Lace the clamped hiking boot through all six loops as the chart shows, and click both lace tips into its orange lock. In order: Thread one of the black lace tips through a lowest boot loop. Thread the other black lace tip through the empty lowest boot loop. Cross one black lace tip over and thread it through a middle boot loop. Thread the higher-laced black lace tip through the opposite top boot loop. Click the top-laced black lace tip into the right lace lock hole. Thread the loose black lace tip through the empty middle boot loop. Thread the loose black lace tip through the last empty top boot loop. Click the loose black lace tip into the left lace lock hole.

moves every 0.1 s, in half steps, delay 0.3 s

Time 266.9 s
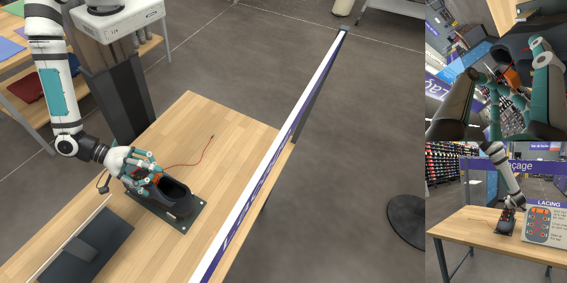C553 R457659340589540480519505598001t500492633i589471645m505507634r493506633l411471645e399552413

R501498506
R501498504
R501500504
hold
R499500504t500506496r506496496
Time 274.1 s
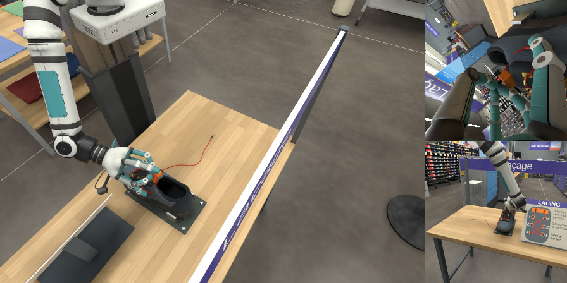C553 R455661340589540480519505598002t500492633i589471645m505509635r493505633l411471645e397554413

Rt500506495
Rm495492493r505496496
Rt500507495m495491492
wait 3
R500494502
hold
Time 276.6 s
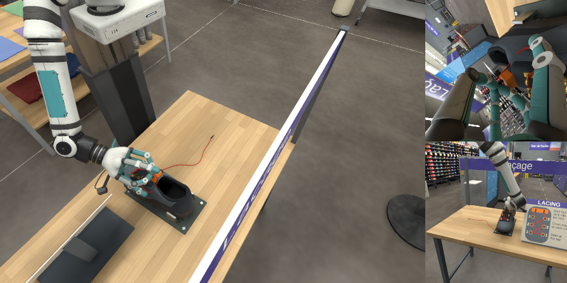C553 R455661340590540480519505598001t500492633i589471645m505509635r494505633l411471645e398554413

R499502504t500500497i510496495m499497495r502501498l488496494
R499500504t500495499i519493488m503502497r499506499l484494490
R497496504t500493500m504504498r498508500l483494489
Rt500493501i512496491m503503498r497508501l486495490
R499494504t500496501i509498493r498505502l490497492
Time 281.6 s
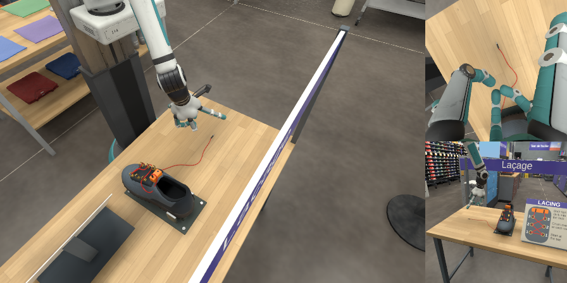C553 R485668403517596520474524407014t500485633i613464629m509512632r491512633l387463629e437526439

R536550526484430501500
R531556521484430500500
R528560515486432500500
R522560512488438502500
R519554509488446502500
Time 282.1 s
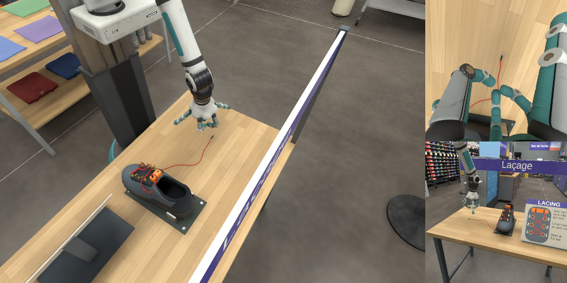C553 R496681411505599511538508408014t500485633i613464629m509512632r491512633l387463629e450534444

R515542506490456500500
R512532504494466499500
R506522503496476499500
R502514502496486499500
hold
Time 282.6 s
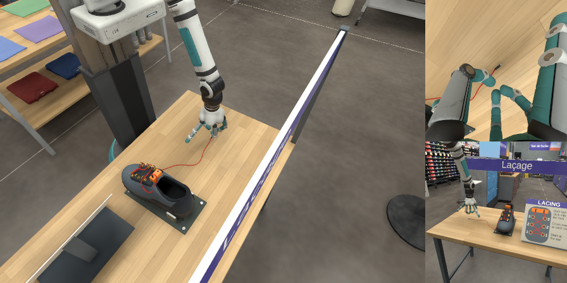C553 R502696413500600502579501438014t500485633i613464629m509512632r491512633l387463629e460545446

hold
R496498499500500500500
hold
hold
hold
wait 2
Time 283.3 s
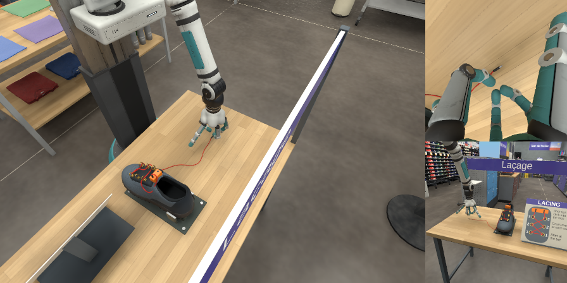C553 R502698413500600500584500446014t500485633i613464629m509512632r491512633l387463629e461548446

R496498499
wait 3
R496506501
R493514503
R493526505500502498500
R493532507500504498500
R493532505
R493526503500502500500
R496520501
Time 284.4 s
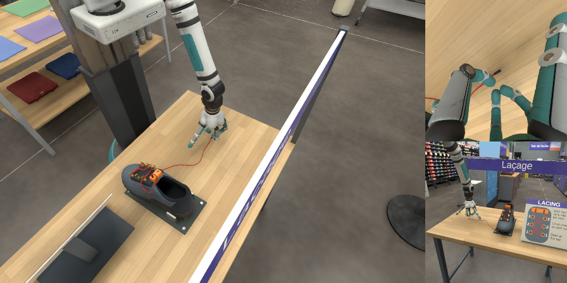C553 R502701414500600500584500446014t500485633i613464629m509512632r491512633l387463629e462550445

R498514502
R500506500
R498502500
hold
hold
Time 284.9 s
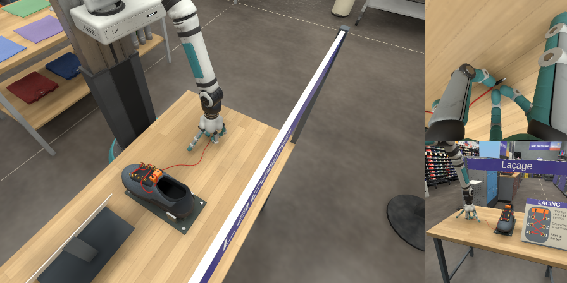C553 R501709415500600500583500444014t500485633i613464629m509512632r491512633l387463629e463556444

hold
R498498502
hold
R498496502
hold
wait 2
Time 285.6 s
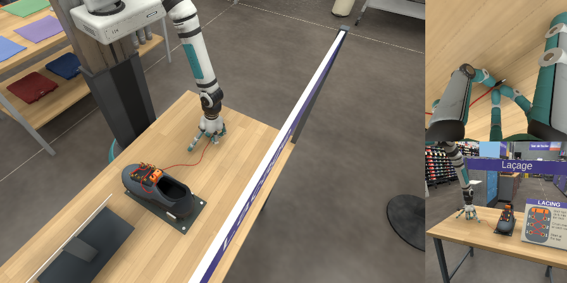C553 R501709415500600500583500444014t500485633i613464629m509512632r491512633l387463629e463556444

Rt500504500m498497500r502497500
Rt500505500m497496500r503496500
Rt500505500r503496500
Rt500505500m497496500r503496500
Rt500505500m497496500r504496500
Rt500505500m496496501r504495501
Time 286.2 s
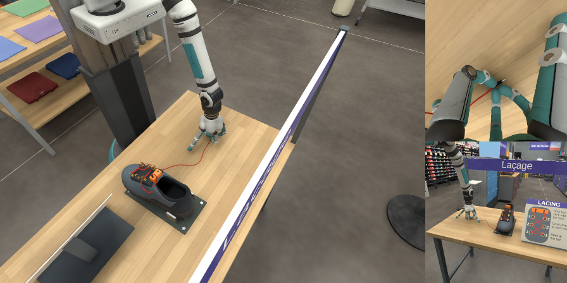C553 R501709415500600500583500444008t500488633i613464629m507510633r493510633l387463629e463556444

Rt500501498m499499498r502499498
Rt500505497i498500502m496495496r504496496l502501502
Rt500505496i495501504m496495495l505501504
Ri494502505l506502505
Ri494502505l506502505
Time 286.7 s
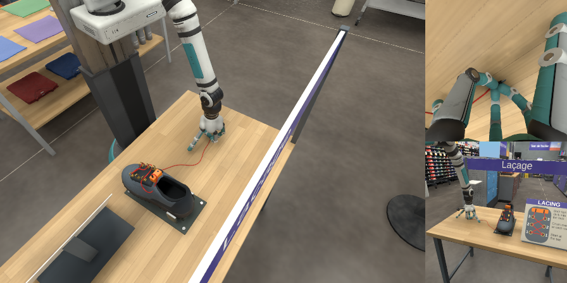C553 R501709415500600500583500444002t500492633i613464629m507508635r494506635l387463629e463556444

R496494499i494502505l506502505
R493488495i494502505l506502505
R486476486
R477462478
R466450472502512498500
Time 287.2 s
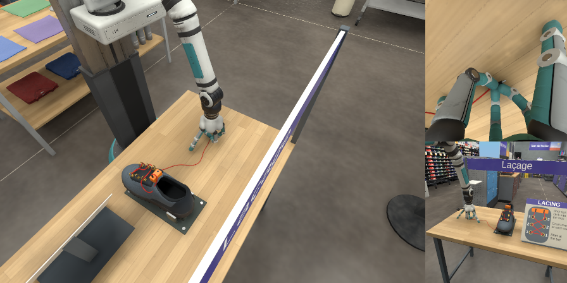C553 R501709415500600500583500444002t500492634i605466636m506508635r494506634l395466636e463556444

R456444469504532499500
R452448470506548499500
R453460478509560497500
R454468483510568498500
R456468483510568498500
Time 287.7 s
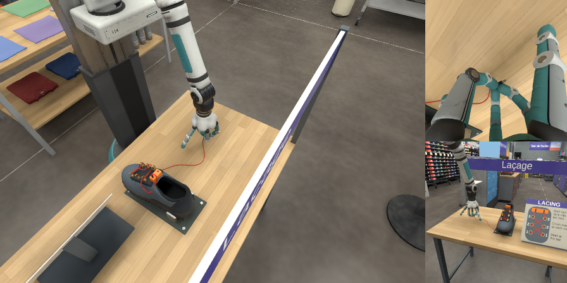C553 R493697408501600502573500431002t500492634i601467639m506508635r494506634l399467639e457547442

R456468483510568498500
R456468483511568496500
R456470485511568496500
R456470485510568498500
R456470483512568498500
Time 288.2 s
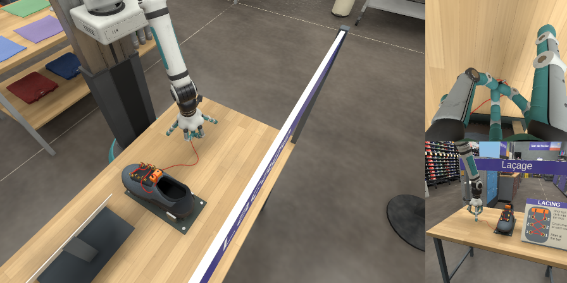C553 R481689403507599508519507402002t500492634i601467639m506508635r494506634l399467639e446538437

R456470481512566498500
R456472481512566498500
R456476481513568496500
R455476479513568496500
R455478479515566496500
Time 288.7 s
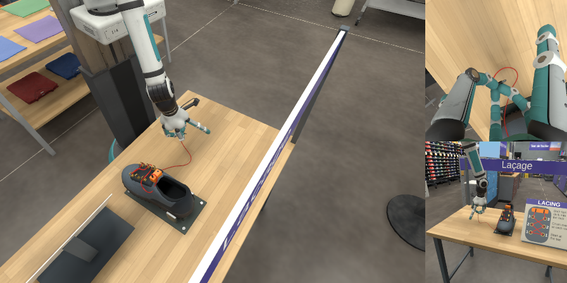C553 R471681399516598511463516409002t500492634i601467639m506508635r494506634l399467639e435531434

R455478477515566496500
R455480477513568494500
R457480477513568494500
R457478477515566494500
R455478477517566493500
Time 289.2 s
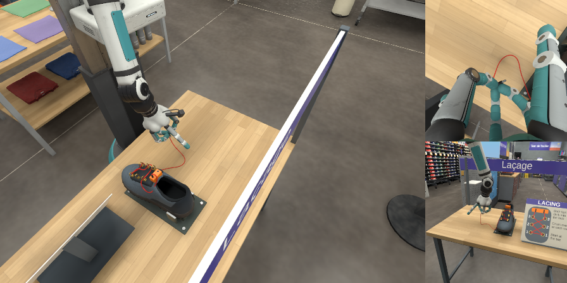C553 R459675392528596510414529457002t500492634i601467639m506508635r494506634l399467639e424526432

R455480477517566493500
R457482475515566492500
R460484471516566490500
R465490466518566489500
R467494463518564489500
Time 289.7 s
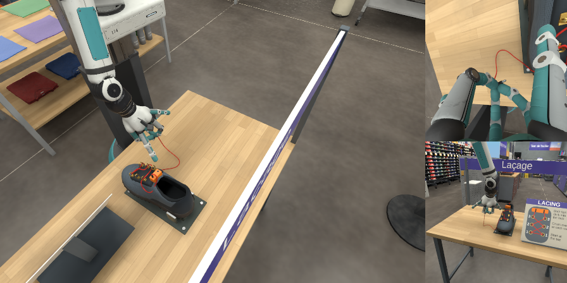C553 R447669385538592503409537520002t500492634i601467639m506508635r494506634l399467639e413523431

R472500457518564489500
R475504454518564487500
R479506450519564485500
R482506447519564483500
R484502445517564482500
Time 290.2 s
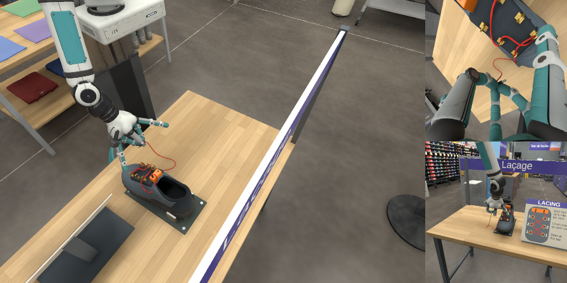C553 R439668374546588492443536574002t500492634i601467639m506508635r494506634l399467639e405523429

R487498443517564480500
R495490443518562478500
R504488446518558476500
R514488452516552476500
R522490461514544478500
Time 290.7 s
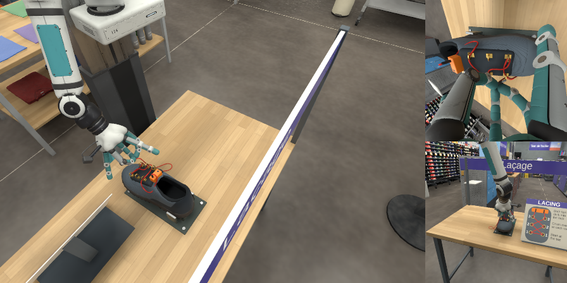C553 R435669358552582478502525597002t500492634i601467639m506508635r494506634l399467639e400529424

R523496471511530483500
R519506481505518491500
R516516490
R513518494500502498500
R507510497
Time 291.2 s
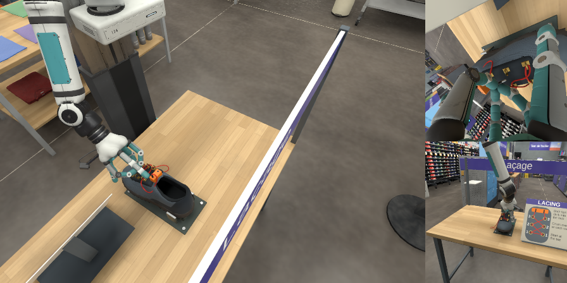C553 R440667347556576467543507590002t500492634i601467639m506508635r494506634l399467639e401533422

R502504500
hold
hold
hold
hold
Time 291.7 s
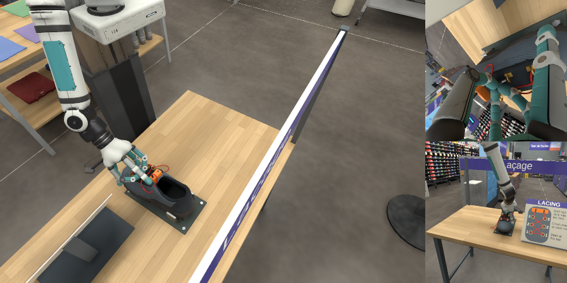C553 R442671345556576467545506589002t500492634i601467639m506508635r494506634l399467639e402537420

hold
R501496504
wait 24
R499498504498500500500
R499498504496498499500
R499500504494494501500
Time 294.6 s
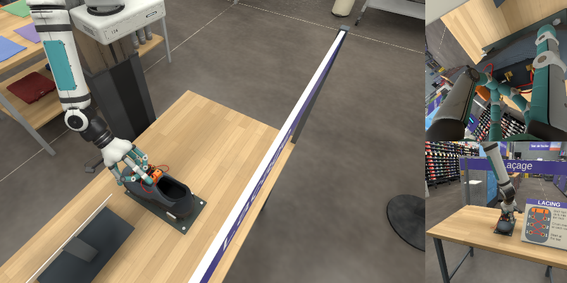C553 R442671345556576467545506589002t500492634i601467639m506508635r494506634l399467639e403537420

R497502504492490501500
R497502504492490501500
R497502504492490501500
R499502506492492501500
R497504506496494499500
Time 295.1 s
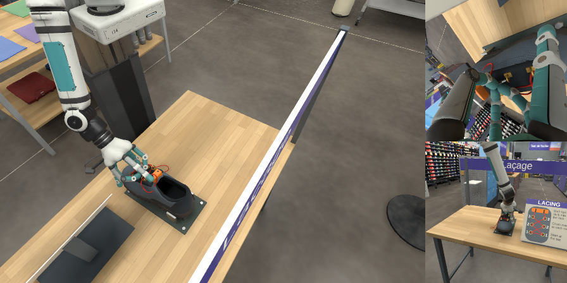C553 R442671346557574466541510591002t500492634i601467639m506508635r494506634l399467639e402537420

R495504505500498502500
R493504505501500504500
R495504505505502507500
R497502504509504509500
R497502504510508514500t500504498i501500499l499500499
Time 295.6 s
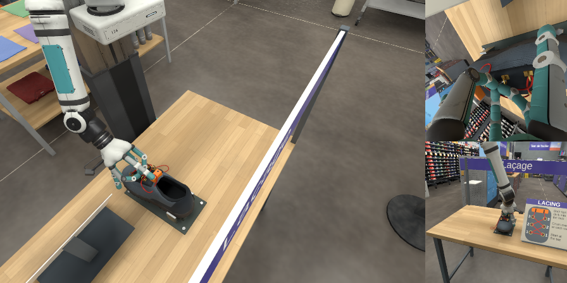C553 R441673346558574466535515592002t500492634i601467639m506508635r494506634l399467639e401538419

R497502504514512514500i502499499l498499498
R495500503516514515500
R493500503516512515500t500504497i500500499l501500500
R493500505514512512500t500505496i501500499l502501501
R493500505511510510500i499500500l503501502
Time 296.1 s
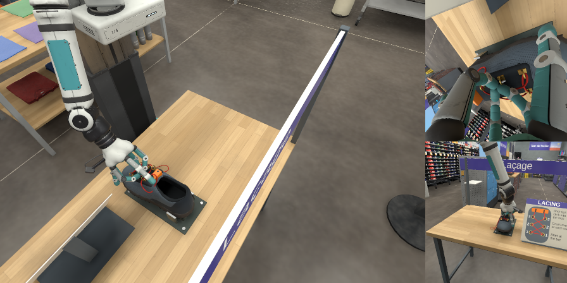C553 R441674347548582470541509591002t500492634i603467638m505508635r493506634l398467638e404537420

R493500503509506507500i496501502l503501502
R493500503505504505500
hold
Ri498501501
hold
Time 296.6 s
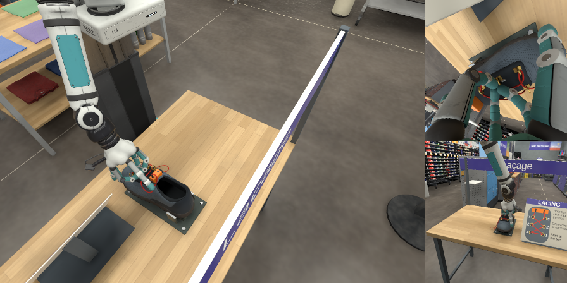C553 R440674347538589475548504588002t500492634i600467639m504509634r493506634l401468639e407535421

hold
R498498502l501500501
hold
hold
hold
R500498502
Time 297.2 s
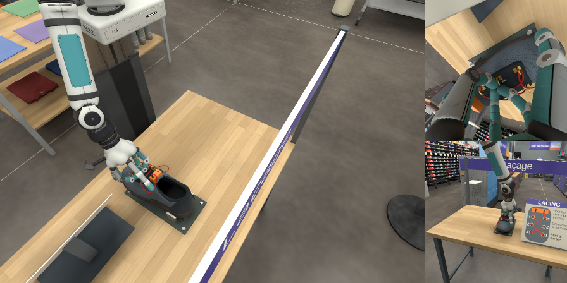C553 R440674347537590475548504587002t500492634i597468640m504509635r492506634l402468640e407535421

hold
hold
hold
R500498502
hold
hold
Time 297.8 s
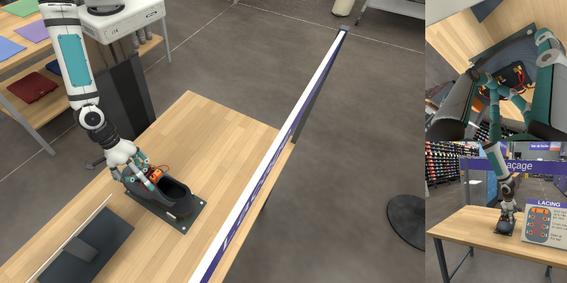C553 R440674347537590475548504587002t500492634i597468640m504509635r493506634l402468641e408535421

hold
hold
Rt500503496i502499499m499495496r505498496l498500498
Rt500499497i506498496m501499497r502502497l492498494
Rt500494498i514496491m504502498r499505498l488496491
Rt500493499i513496490m504503499r498507499l487496490
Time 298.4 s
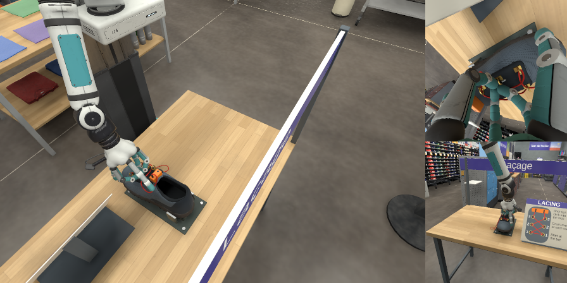C553 R440674347537590475548504588002t500492634i597468640m504509635r493506634l402468641e408535421

hold
Ri503499497m503502500
Rl498499498
Rm503501500
R497498504m501500500
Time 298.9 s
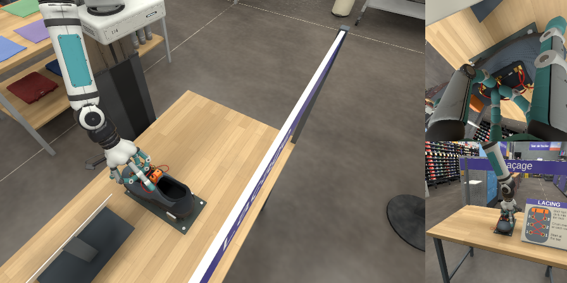C553 R440674347537590475548504588013t500485632i609465633m507512633r491512632l389464631e408535421

R495498503i504499496
R495498503
Rm499500500
hold
hold
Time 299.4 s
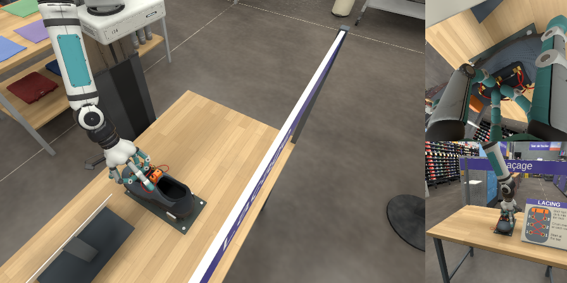C553 R439674347537590475548504588015t500485632i611464631m510512633r491512633l388463629e407535421

hold
hold
hold
hold
hold
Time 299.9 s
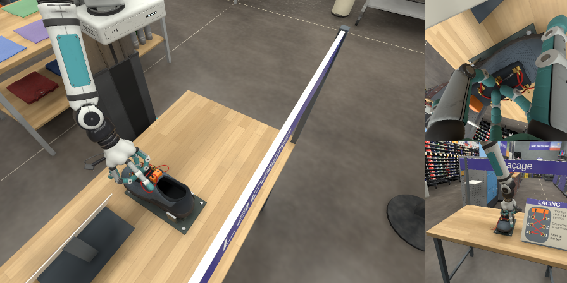C553 R439674347537590475548504588015t500485632i611464631m509512633r491512633l388463629e407535421

hold
hold
R495490503
R491484507
R486484512496498499500
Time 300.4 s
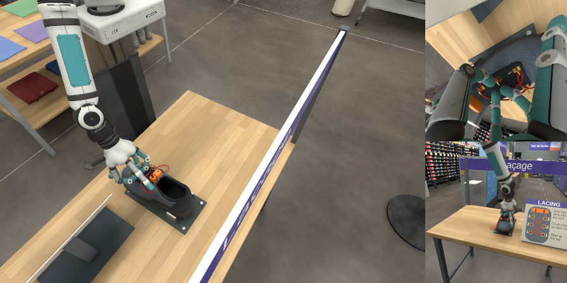C553 R439674347537590476548504588015t500485632i611464631m509512633r491512633l388463629e407535421

R481490515492496497500
R481502515491494495500
R484510512489494494500
R493516505490496496500
R502516500
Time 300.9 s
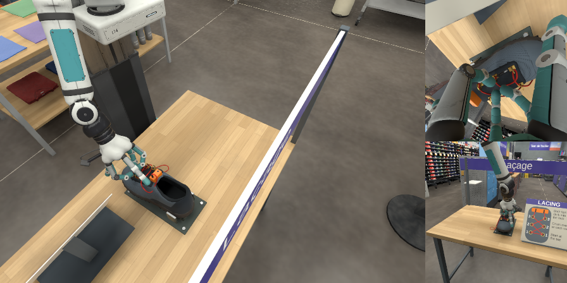C553 R436672349539588473546506588015t500485632i611465631m509512633r491512633l388463629e405532423

R509518497
R509516495
R507510495
R506506499
hold
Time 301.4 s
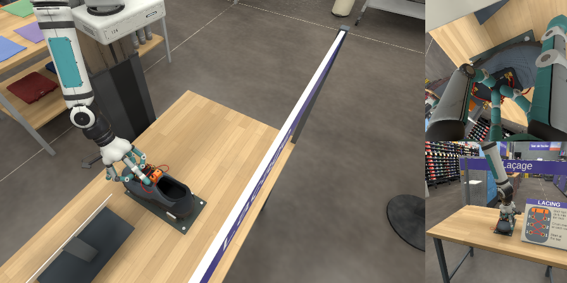C553 R436677349541586470544510589015t500485632i611465631m509512633r491512633l388463629e404535421

hold
Rr501500500
hold
hold
hold
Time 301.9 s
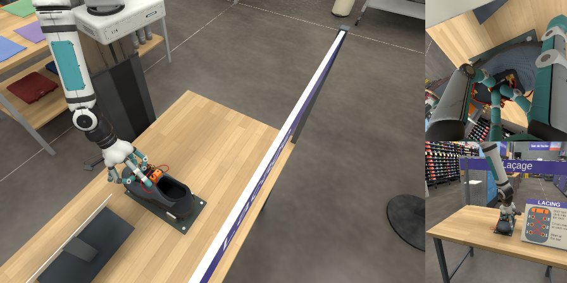C553 R437678349541586470544510589014t500485632i611465631m509512632r491512632l388463629e405537420

hold
hold
hold
R500500500
R502500500r500500501
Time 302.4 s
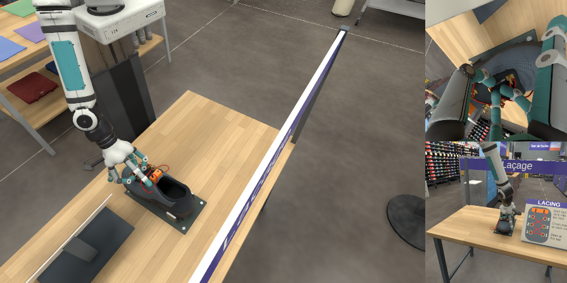C553 R437678349541586470544510589014t500485632i611465631m509512632r491512632l388463629e405537420

R502500498
R504500499m499500501
hold
R502502498r500501500
R502502498
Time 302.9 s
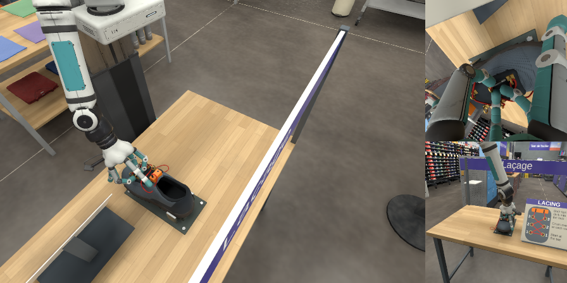C553 R437678348541586470544510589014t500485632i611465631m509512632r491512633l388463629e405537420

Rm498501501
hold
hold
R502500498
hold
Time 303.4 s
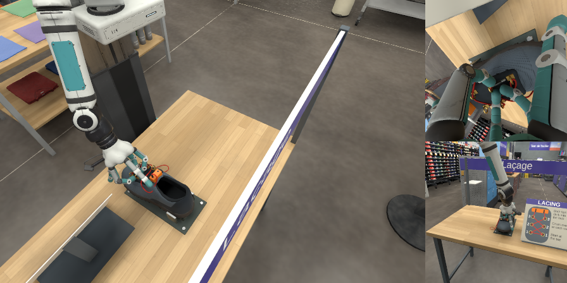C553 R437678348541586470544510589014t500485632i611464631m509512632r491512633l388463629e405537420

Rm498501501
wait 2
Rt500503500i502499498m497498500r502497500
Rt500505500m497496500r503496500
Rr503496500
Rt500505500m497496500r500500499
Rt500505500m497496500
Rt500506500m497496500
Rm496496501
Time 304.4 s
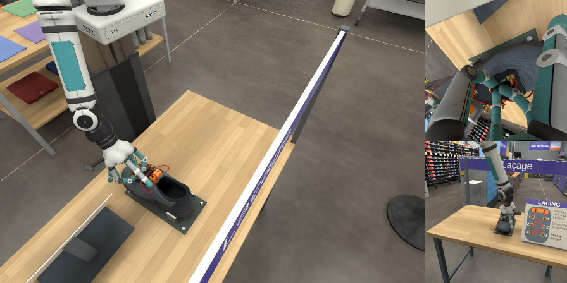C553 R437678348541586470544510589008t500488633i612464630m507510633r493510633l388463629e405537420

Rt500502498m499499499r501498499
Rt500504496i498500501m497497497r503496498l504502504
Ri496501503m498497496l506502505
Ri495501504l506502505
R502500500i497501502l506502505
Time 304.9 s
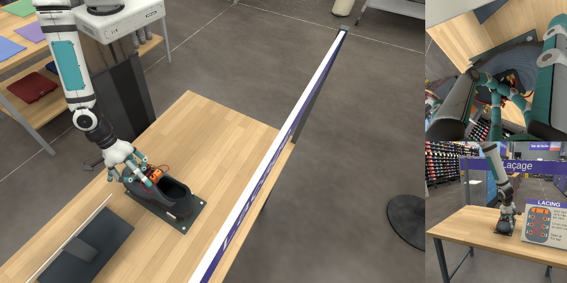C553 R437678348541586470544510589005t500492634i612464630m506508634r492512633l388463629e405537420

Rl506502505
Ri501500499l506502504
Rl506502504
R500498500t500506496i503499498m496495496r502495497
R498496502t500507494i502499499m495494495r503494496l506502504
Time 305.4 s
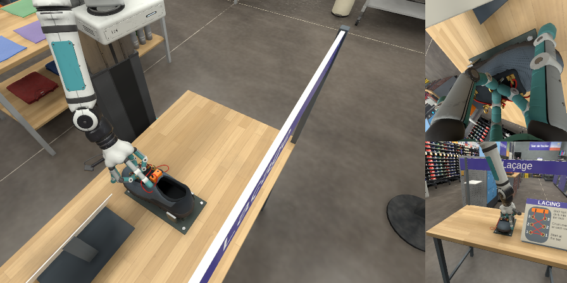C553 R437678348541586470544510589004t500492633i602467638m506507633r493510633l395466636e405537420

R493494503i501500499l507502504
R489490506i499500501l507502504
R484488510t500507495i498501502l505502503
R478486511i496501503l504501502
R474490512t500505496i498501501m496495496r503498498l504501502
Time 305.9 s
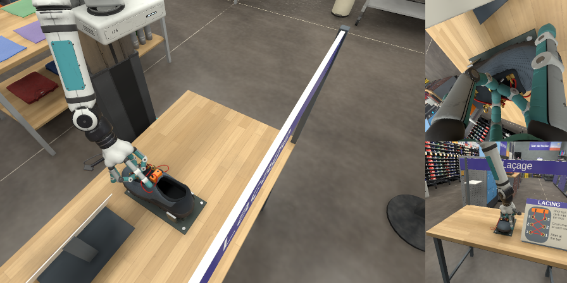C553 R437678349541586470544510589003t500493633i602467639m506507633r493509632l404469642e405537420

R470490511502498502500t500504497m497496497r502499499l502500500
R468494513503496505500t500505496m496495496r503498498l501500500
R468496511505494507500t500503497i504498497m497496497r502499499l498500499
R470498511505496507500i507498495l495499498
R476496508503496507500i508497495l494498497
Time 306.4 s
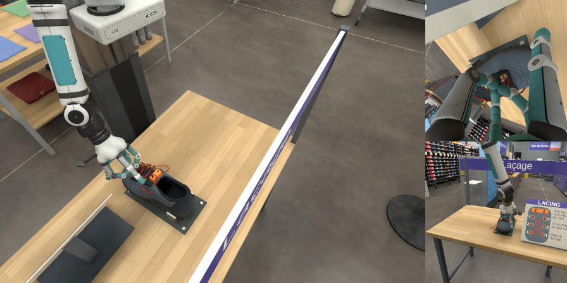C553 R432675350541586470544510589002t500493633i598468642m506508633r493508632l410471645e401534422

R485496508503498505500i507498495
hold
hold
Ri499500500l498500499
hold
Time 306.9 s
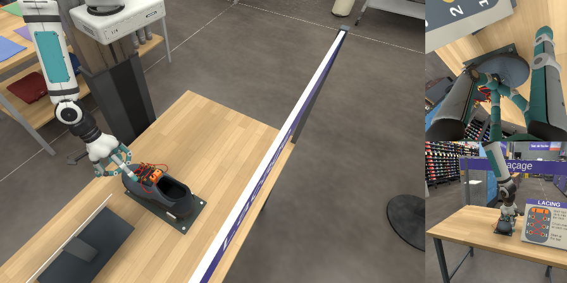C553 R424675353537589475540509591002t500493633i601467639m506508633r493508632l406469642e398532422

hold
R500498502i496501502
hold
hold
hold
